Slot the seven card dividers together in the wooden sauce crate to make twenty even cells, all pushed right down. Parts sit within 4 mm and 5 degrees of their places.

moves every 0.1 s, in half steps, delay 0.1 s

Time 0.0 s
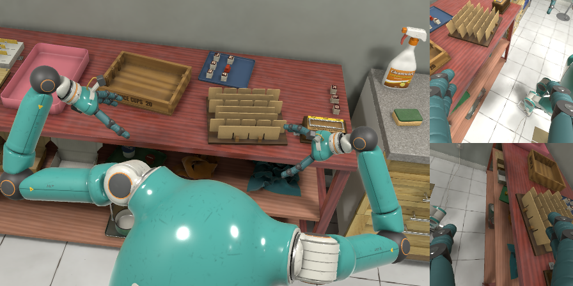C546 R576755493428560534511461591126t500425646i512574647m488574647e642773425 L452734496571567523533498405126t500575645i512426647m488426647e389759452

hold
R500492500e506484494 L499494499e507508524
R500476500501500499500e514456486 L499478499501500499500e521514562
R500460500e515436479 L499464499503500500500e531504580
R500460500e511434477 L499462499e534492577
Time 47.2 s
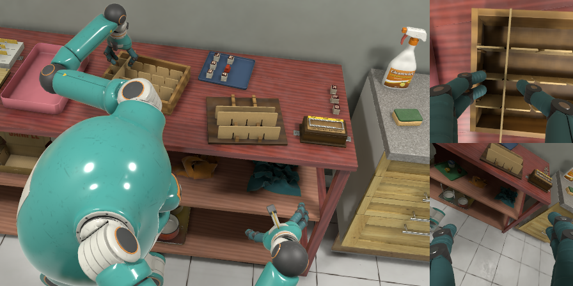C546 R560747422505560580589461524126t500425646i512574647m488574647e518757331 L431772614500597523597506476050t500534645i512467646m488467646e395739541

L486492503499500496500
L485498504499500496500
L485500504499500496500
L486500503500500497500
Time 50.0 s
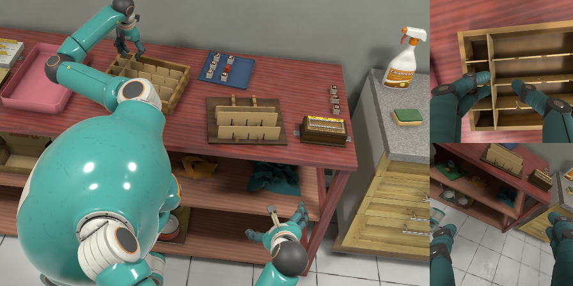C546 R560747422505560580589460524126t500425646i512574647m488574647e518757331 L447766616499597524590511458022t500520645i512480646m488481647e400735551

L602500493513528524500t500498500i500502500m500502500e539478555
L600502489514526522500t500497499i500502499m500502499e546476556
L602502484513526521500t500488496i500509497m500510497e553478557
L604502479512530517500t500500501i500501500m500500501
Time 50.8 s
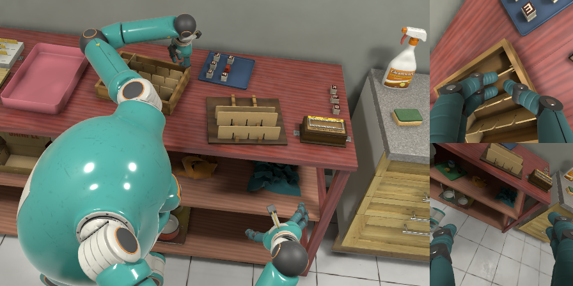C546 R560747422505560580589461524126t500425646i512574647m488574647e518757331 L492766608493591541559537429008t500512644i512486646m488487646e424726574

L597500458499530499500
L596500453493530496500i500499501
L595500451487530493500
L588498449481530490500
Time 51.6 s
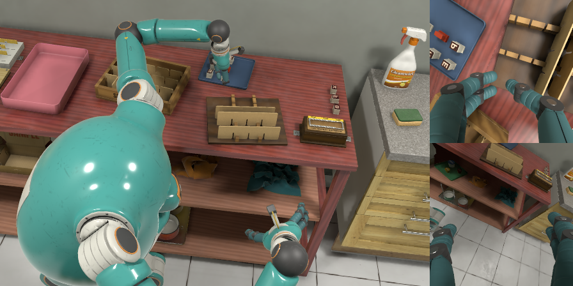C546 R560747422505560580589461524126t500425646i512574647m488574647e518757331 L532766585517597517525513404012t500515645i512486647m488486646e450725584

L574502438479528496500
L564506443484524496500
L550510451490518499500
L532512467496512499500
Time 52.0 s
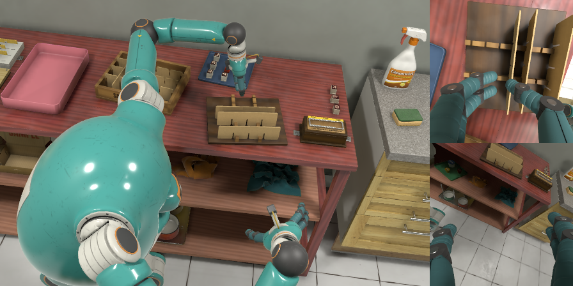C546 R560747422505560580589461524126t500425646i512574647m488574647e518757331 L546767572520598502507501400012t500515645i512486647m488486646e462722585

L518514481499506499500
hold
hold
L500500500
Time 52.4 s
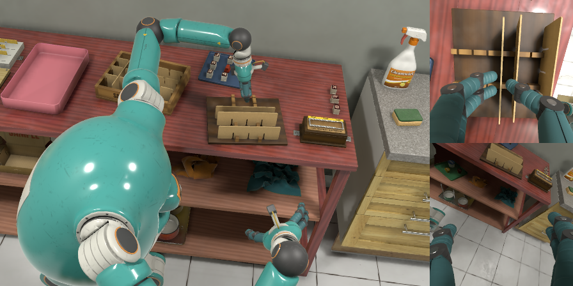C546 R560747422505560580589461524126t500425646i512574647m488574647e518757331 L548769570521598501505500400012t500515645i512486647m488486646e464721585

hold
L500502500
L500512500
L500526500
L500540500
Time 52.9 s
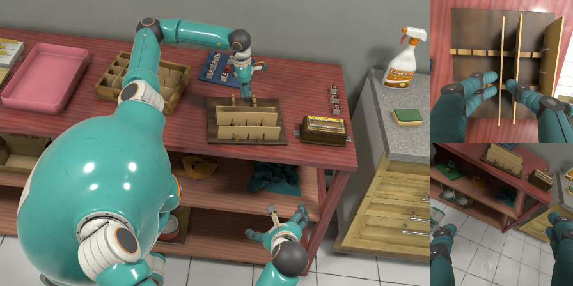C546 R560747422505560580589461524126t500425646i512574647m488574647e518757331 L548772569521598501505500400012t500515645i512486647m488486646e464721585

L500548500
L500544500
L500532500t500496500i500505500m500504500
L500518500t500495500
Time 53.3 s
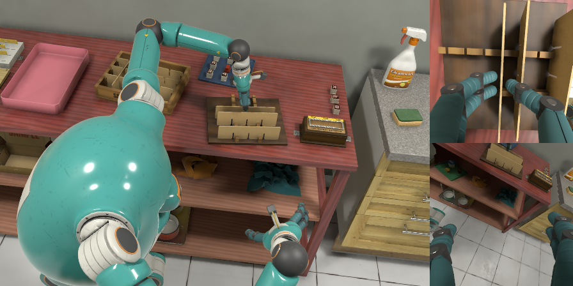C546 R560747422505560580589461524126t500425646i512574647m488574647e518757331 L548781569521598501505500400010t500514645i512487647m488487646e464722585

L500508500t500495500i500505500m500505500
Lt500495500i500506500m500505500
Lt500495500i500506500m500505500
Lt500500499i500501500m500505500
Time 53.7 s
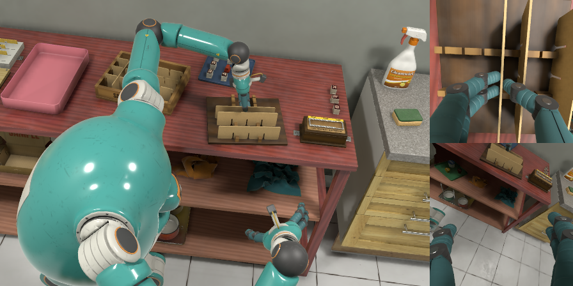C546 R560747422505560580589461524126t500425646i512574647m488574647e518757331 L548781569521598501505500400000t500509646i512492648m488492647e464722585

Lt500491495i500507496m500506497
L500500500t500482490i500514492m500512493
L500492500t500475485i500519489m500517490
L500478500t500476486i500518491
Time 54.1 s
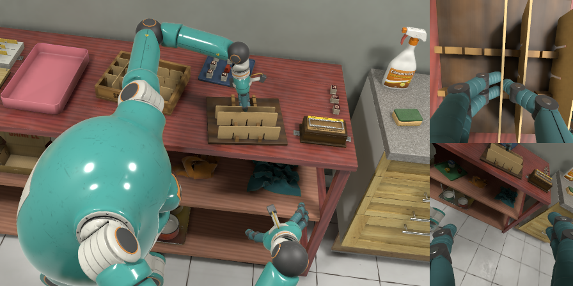C546 R560747422505560580589461524126t500425646i512574647m488574647e518757331 L548780569521598501505500400000t500508644i512494646m488494646e464722585

L500458500
L500440500t500477487i500518491e500492500
L499426501e500488500
L490422507500496500500e501490499
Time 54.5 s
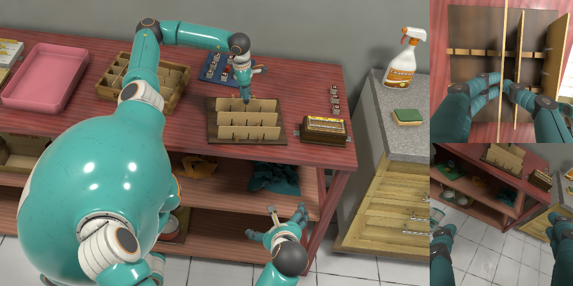C546 R560747422505560580589460524126t500425646i512574647m488574647e518757331 L548769570521598501505500400000t500507644i512493646m488493646e464721585

L464438523504486501500
L434460539507476501500
L419480546510470501500
L414494548513468504500
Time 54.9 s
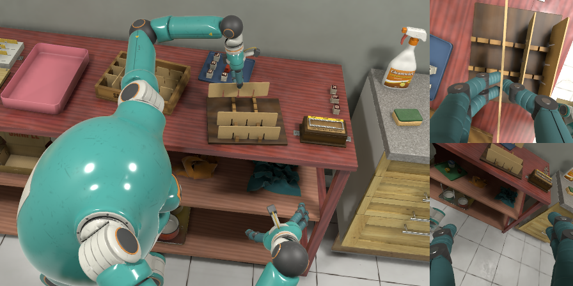C546 R560747422505560580589460524126t500425646i512574647m488574647e518757331 L536759577520598509521504402000t500507644i512493646m488493646e455725585

L414500545514466505500e430498485
L413502544514466508500e426482481
L410500544513466507500e428488477
L409500542509466506500
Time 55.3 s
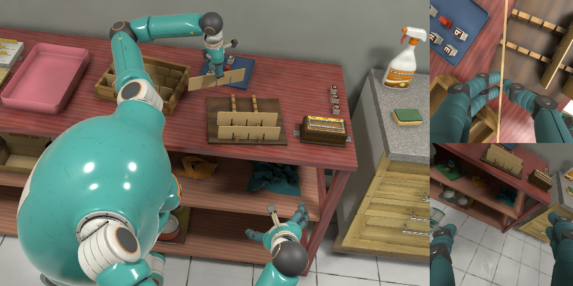C546 R560747422505560580589461524126t500425646i512574647m488574647e518757331 L516759587512597523544515412000t500507644i512493646m488493646e439724581

L406500542504464504500
L404502541503464503500
L404500538503466503500
L401500535501466501500
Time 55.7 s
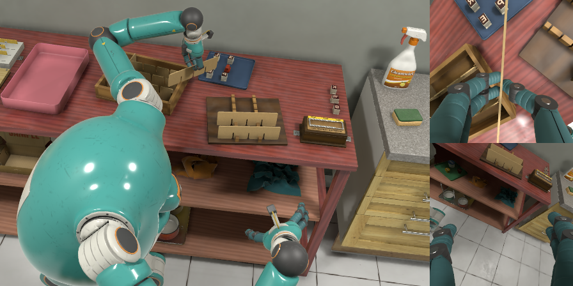C546 R560747422505560580589461524126t500425646i512574647m488574647e518757331 L495759597503596527566519427000t500507644i512493646m488493646e424727573

L401500535499464499500
L400500534496464496500
L400500531493466493500
L400500528493466490500
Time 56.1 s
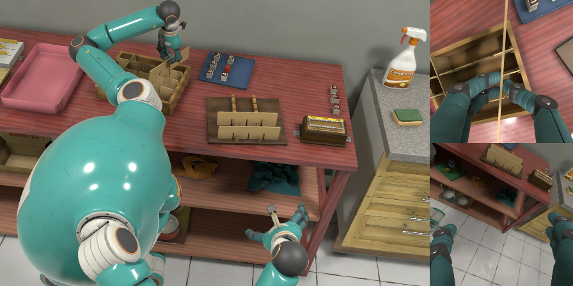C546 R560747422505560580589461524126t500425646i512574647m488574647e518757331 L470759605500597524585513449000t500507644i512493646m488493646e410730563

L401502524496466490500
L406504523497468492500
L418512518497472494500
L437520514497478497500e480522469
